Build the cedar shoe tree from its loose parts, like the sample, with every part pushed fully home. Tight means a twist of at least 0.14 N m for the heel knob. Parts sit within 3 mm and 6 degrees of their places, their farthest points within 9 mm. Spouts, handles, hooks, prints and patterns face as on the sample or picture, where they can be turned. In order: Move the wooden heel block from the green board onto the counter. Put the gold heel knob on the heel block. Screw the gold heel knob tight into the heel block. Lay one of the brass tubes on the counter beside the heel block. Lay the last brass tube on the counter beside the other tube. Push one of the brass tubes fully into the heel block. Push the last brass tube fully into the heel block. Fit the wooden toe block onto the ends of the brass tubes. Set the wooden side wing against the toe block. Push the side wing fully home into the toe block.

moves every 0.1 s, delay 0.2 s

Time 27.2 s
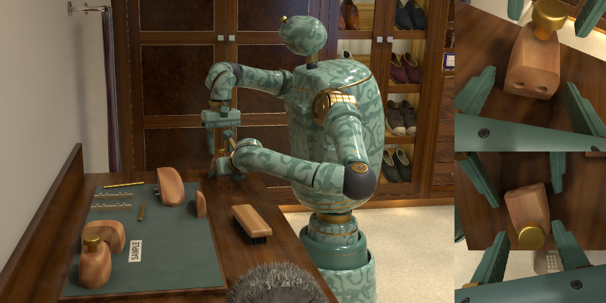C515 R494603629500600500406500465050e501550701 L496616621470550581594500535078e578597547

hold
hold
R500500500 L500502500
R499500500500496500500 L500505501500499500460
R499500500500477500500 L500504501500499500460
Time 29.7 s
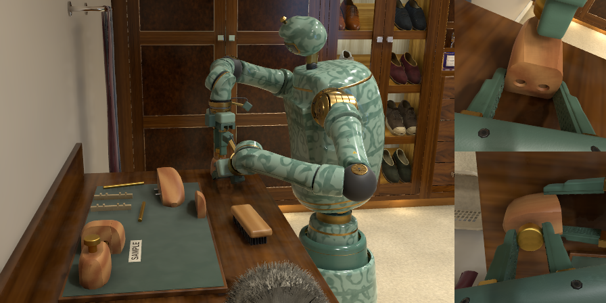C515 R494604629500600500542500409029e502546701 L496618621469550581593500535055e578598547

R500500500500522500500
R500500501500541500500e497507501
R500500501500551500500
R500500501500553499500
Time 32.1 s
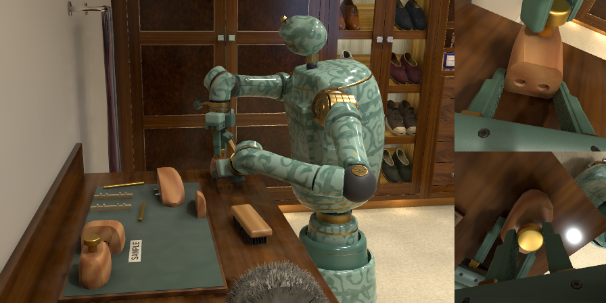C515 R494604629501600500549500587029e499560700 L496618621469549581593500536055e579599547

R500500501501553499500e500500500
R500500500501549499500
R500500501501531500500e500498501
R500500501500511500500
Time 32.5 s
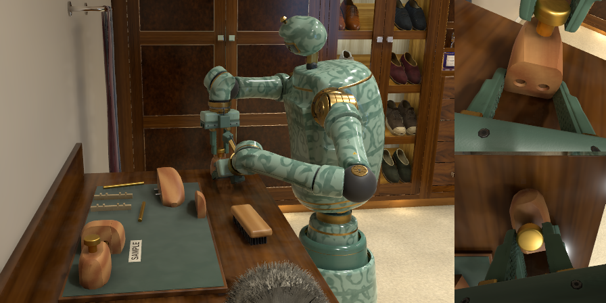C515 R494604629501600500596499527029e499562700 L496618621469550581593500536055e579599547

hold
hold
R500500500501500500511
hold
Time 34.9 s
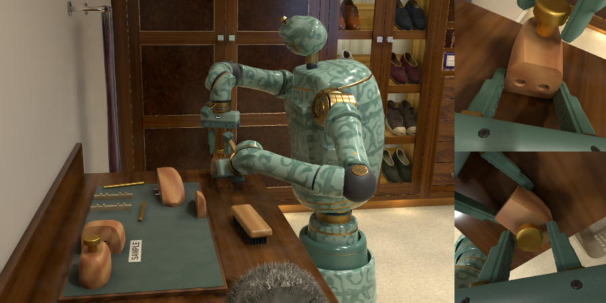C515 R494604629500600499401500516040e500550702 L496618621469550581593500536055e579599547

R500499500500445501500
R500499500499445501500
R501499500499445501500
R501500500500444501500
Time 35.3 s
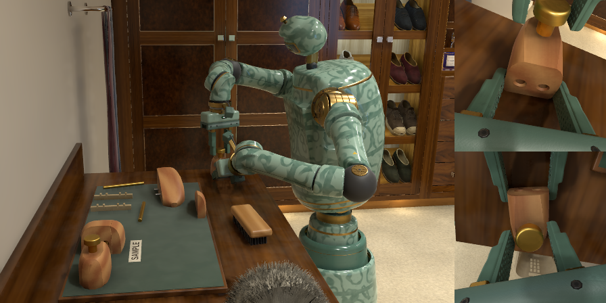C515 R494604629500600499415500447040e501548701 L496618621469550581593500536055e579599547

R501500500500444501500
R500499501500444500500
R500499501500449500500
R501499500500468500500
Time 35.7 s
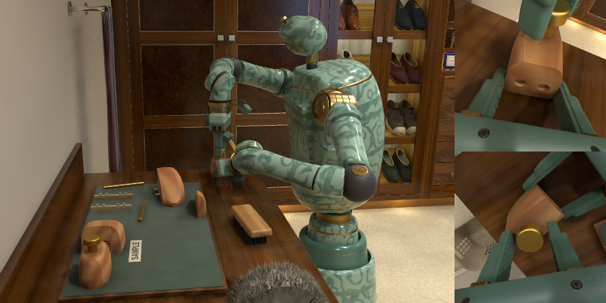C515 R494604628501600499481499402040e502546701 L496618621469550581593500536055e579599547

R501500500500488501500
hold
R500500501500500500485
hold
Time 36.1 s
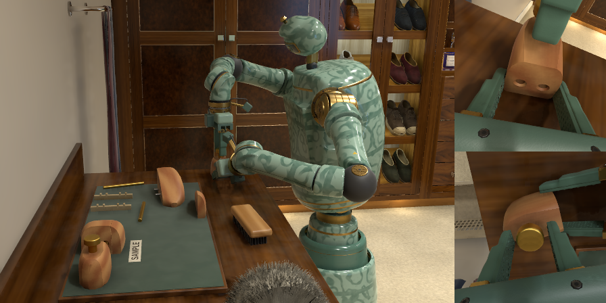C515 R494604629501600499530499405040e502545701 L496618621469550581593500536055e579599547

hold
hold
R500499500500504500500
R500499500500522500495e498505501
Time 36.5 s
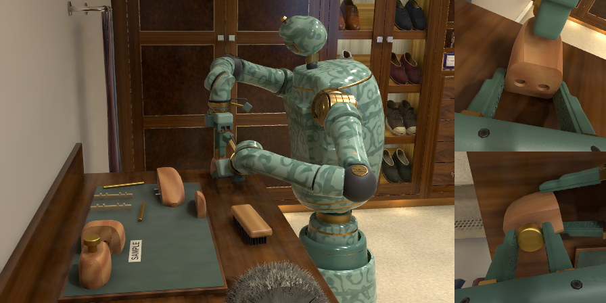C515 R494604629501600499530499405029e502545701 L496618621469550581593500536055e579599547

R500500500500541500500
R500500500500551499500
R500500500500553499500
R500500500500553499500
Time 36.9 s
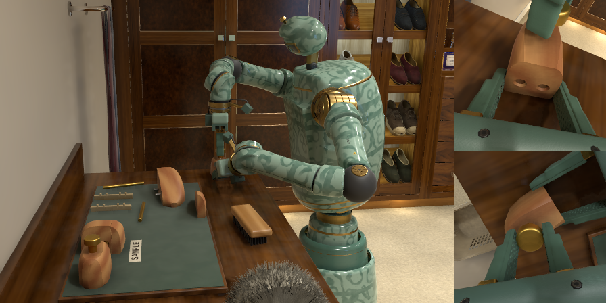C515 R494604629501600499490499400029e501546701 L496618621469550581593500536055e579599547

R500500500500553500500
R500500500500553500500
R500500500500552499500
R500500500500553499500e498507500
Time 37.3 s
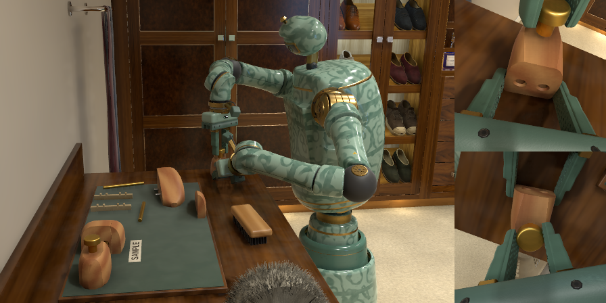C515 R494604629500600499423500436029e501547702 L496618621469550581593500536055e579599547

R500500500500553499500
R500500500500554499500
R500500500500553499500
R500500500500553499500
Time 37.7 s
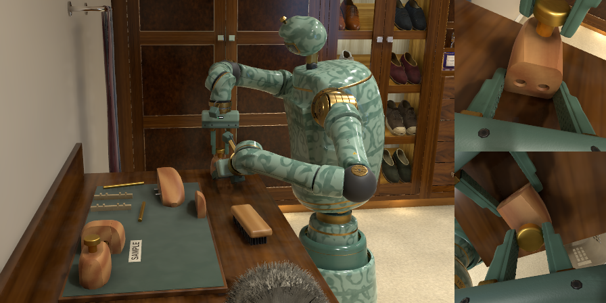C515 R494604629500600499400500508029e500549702 L496618621469550581593499536055e579599547

R500500500500553499500
R500500500500553499500e499508500
R500500500500552499500
R500500500499553499500
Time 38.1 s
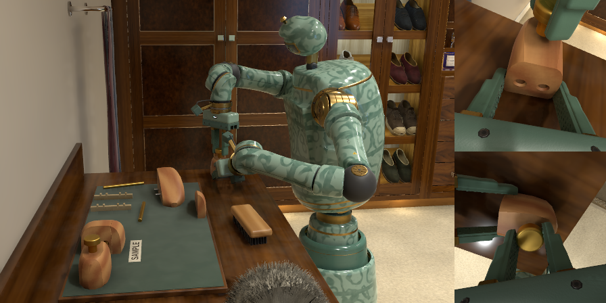C515 R494604629499600500428500570029e500551701 L496618621469550581593499536055e579599547

R500500500499553499500
R499500501500553499500
R499500501500554499500e498511499
R499500501500553499500
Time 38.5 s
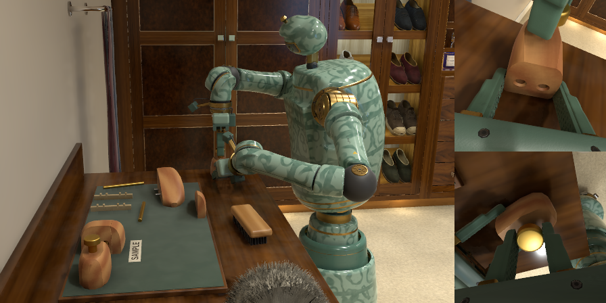C515 R494604629500600500497500600029e500554701 L496618621469550581593500536055e579599547

R499500501500552500500
R499500501501553500500
R500500501501553499500
R500500501500553499500
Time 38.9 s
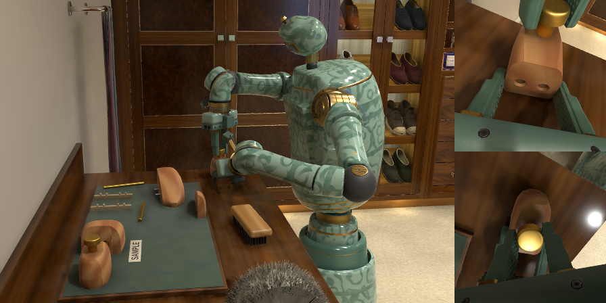C515 R494604629500600500575500566029e499558701 L496618621469550581593500536055e579599547

R500500501500550499500
R500500501501531499500
hold
hold
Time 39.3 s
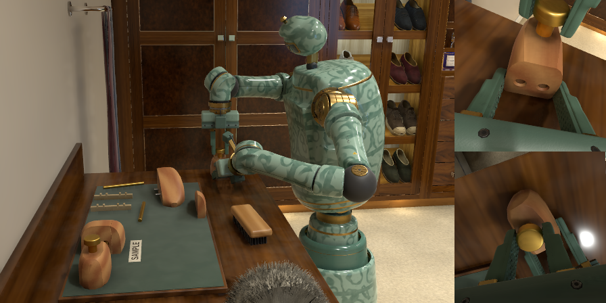C515 R494604629501600499600499499029e499561701 L496618621469550581593500536055e579599547

R500500501500500500500
hold
hold
R500500500500499500511
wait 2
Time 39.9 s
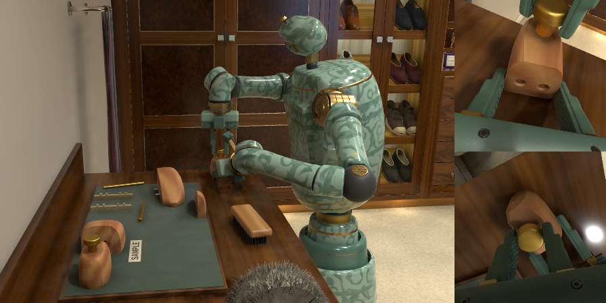C515 R494604629501600500600499495029e499561700 L496618621469550581593500536055e579599547

hold
R501499501500496500500
R501499501500478500500
R500500500500459500500e501496499
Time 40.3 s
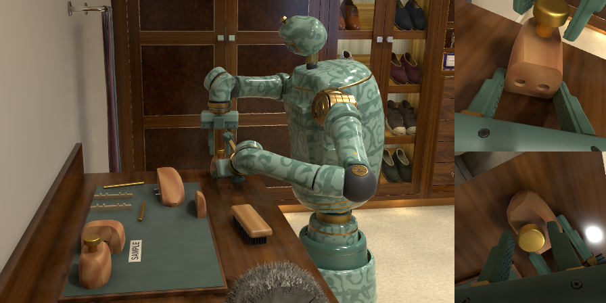C515 R494604629501600500600499496040e499561700 L496618621469550581593500536055e579599547

R500500500500449500500
R501500500499447501500
R501499500499447501500
R501499500500447501500
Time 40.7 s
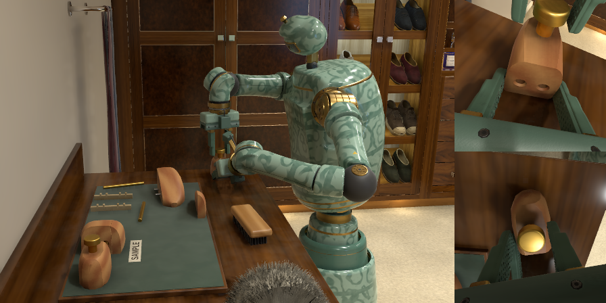C515 R494604629501600500590499544040e499560700 L496618621469550581593500536055e579599547

R500499500500447501500
R500499500500447500500
R500500501500447500500
R501500500499447500500e500496501
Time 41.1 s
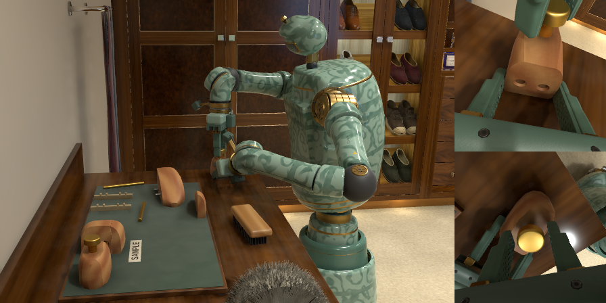C515 R494604629500600500533500594040e500555701 L496618621469550581593500536055e579599547

R501499500499448501500
R501499500500448501500
R500499500500447501500
R500499500499447500500
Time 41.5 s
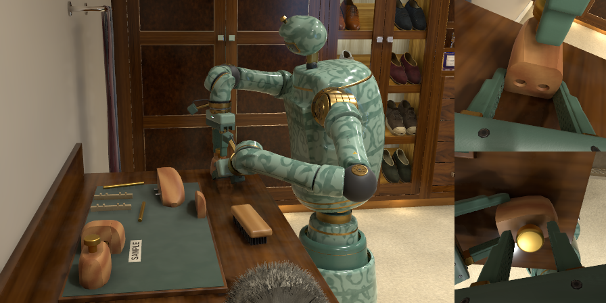C515 R494604629500600500449500586040e500553701 L496618621469550581593500536055e579599547

R500500501499447500500
R501500501500447500500
R501499500500447501500e501497500
R501499500499447501500
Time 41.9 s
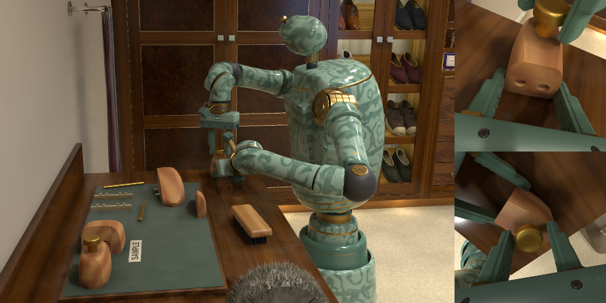C515 R494604629500600500403501525040e500550701 L496618621469550581593500536055e579599547

R501500500499447500500
R500500500500448500500
R500499500500447501500
R500499500500446501500
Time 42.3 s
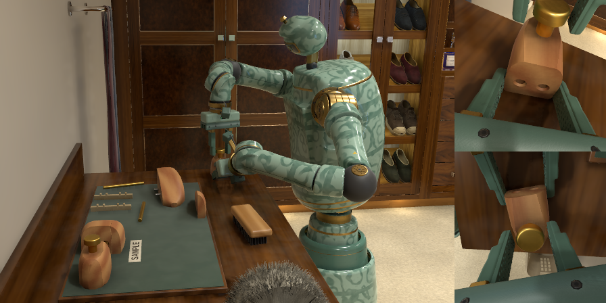C515 R494604629501600499414500449040e501548702 L496618621469550581593500536055e579599547

R501500500500447500500
R501500500500447500500
R500499500499447501500
R500499500499450501500
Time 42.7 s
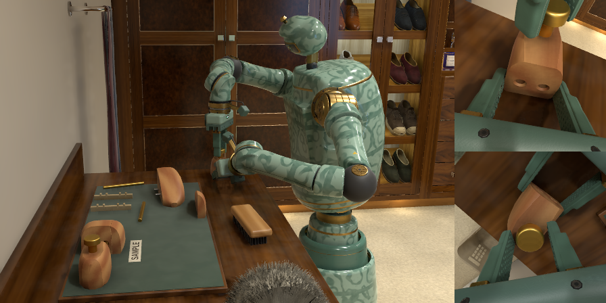C515 R494604629501600500474500403040e502546701 L496618621469550581593500536055e579599547

R501500501500469500500
R501500501500488500500
hold
R500499500500500500485
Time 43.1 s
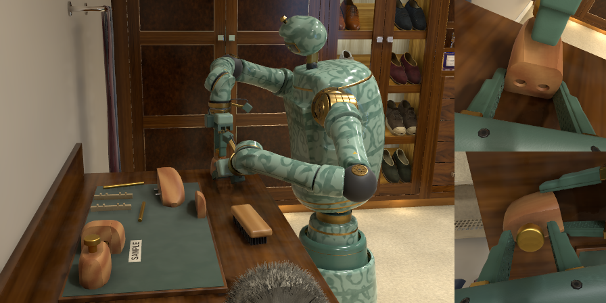C515 R494604629501600499531499405040e502545701 L496618621469550581593500536055e579599547

hold
hold
hold
R501500500500504500500
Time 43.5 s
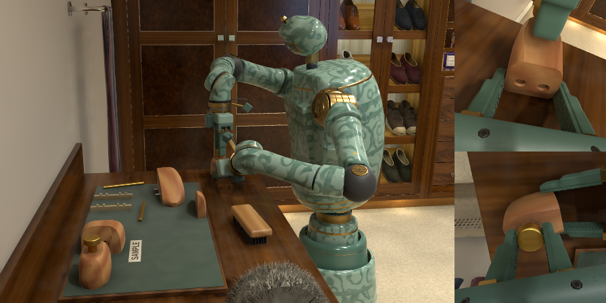C515 R494604629501600499532499405029e502545701 L496618621469550581593500536055e579599547

R500500500500522500495e498505501
R500500500500541499500
R500500501500551499500
R500500500500553500500
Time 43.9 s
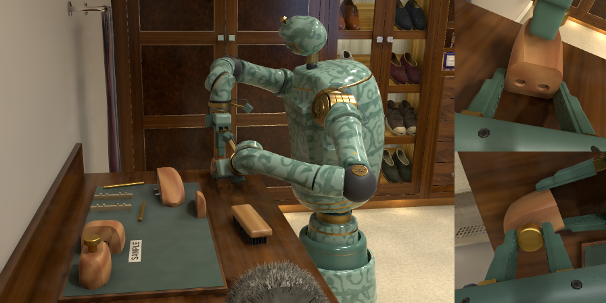C515 R494604629500600499510499401029e502545701 L496618621469550581593500536055e579599547

R500500500501553500500
R500500500500553499500
R500500500500553499500
R500500500500553499500e498506501
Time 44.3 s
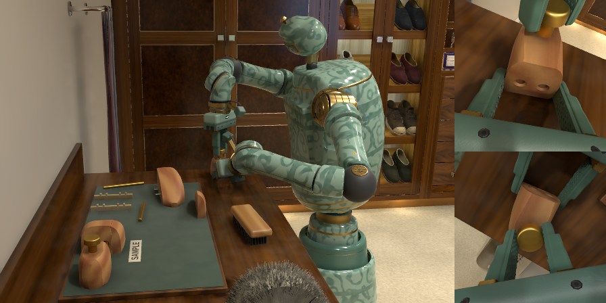C515 R494604629500600500446500416029e501547701 L496618621469550581593500536055e579599547

R500500500501553499500
R500500501501553499500
R500500501500553500500
R500500500500553500500e498508500
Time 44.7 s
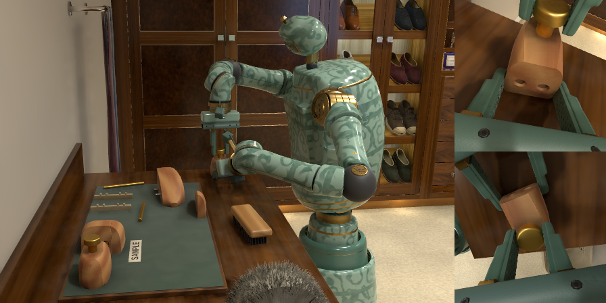C515 R494604629500600500402500478029e501548701 L496618621469550581593499536055e579599547

R500500500500553499500
R500500500500553499500
R500500500500553499500
R500500501500553499500
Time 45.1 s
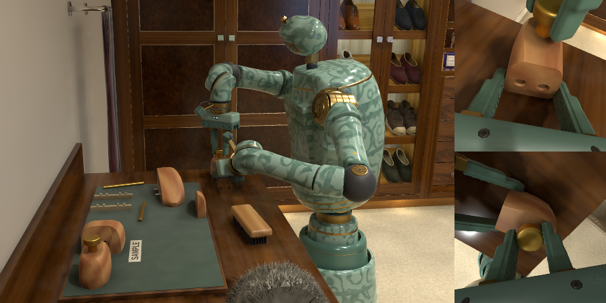C515 R494604629500600500421500561029e500551701 L496618621469550581593499536055e579599547

R500500500500554499500
R499500500500553499500
R499500500500553500500e498511501
R499500501500552500500
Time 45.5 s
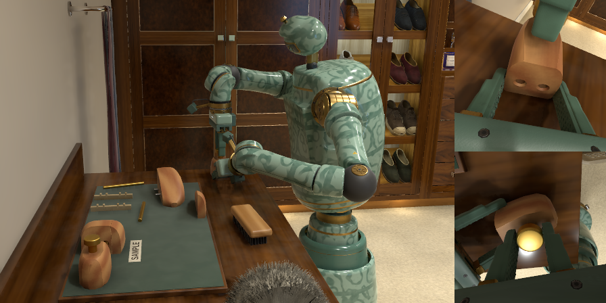C515 R494604629501600501487500599029e500553701 L496618621469550581593500536055e579599547

R499500501500553500500
R499500501500553500500
R499500501500553500500
R499500501500553500500
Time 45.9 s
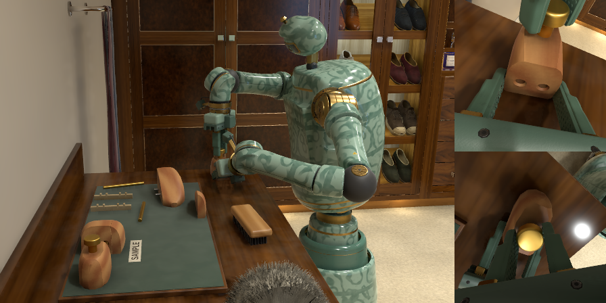C515 R494604629501600500560499580029e499557701 L496618621469550581593500536055e579599547

R499500501500553499500
R499500501500549499500
R500500501501531500500
R500500501501512500500
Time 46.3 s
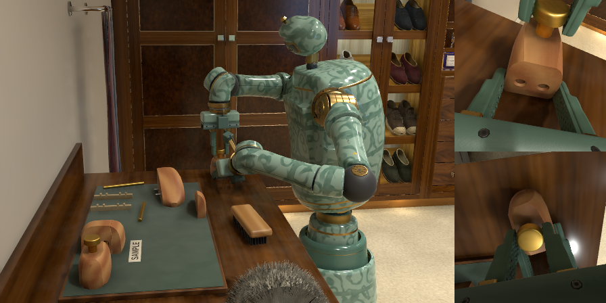C515 R494604629501600499597499524029e499560701 L496618621469550581593500536055e579599547

hold
R500500501500500500500
hold
hold
R500500501500499500511
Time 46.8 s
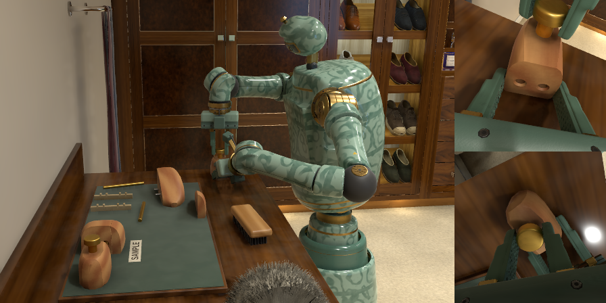C515 R494604629501600500600499496029e499561700 L496618621469550581593500536055e579599547

hold
hold
R501500500
R501500500500496500500
R501500500500478500500e501499498
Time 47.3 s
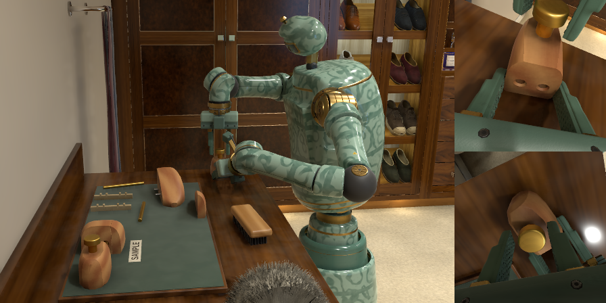C515 R494605629501600499600499496040e499561701 L496618621469550581593500536055e579599547

R501499500500459501500
R501499500500449501500
R500499500499447501500
R500499500499448500500
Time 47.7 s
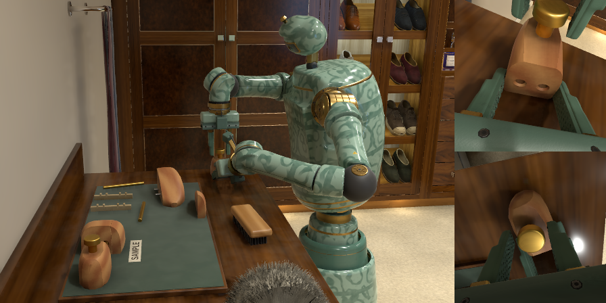C515 R494605629501600500596499527040e499560700 L496618621469550581593500536055e579599547

R501500500500447500500
R500500500500448501500
R500499500499448501500
R500499501499448500500e499497502
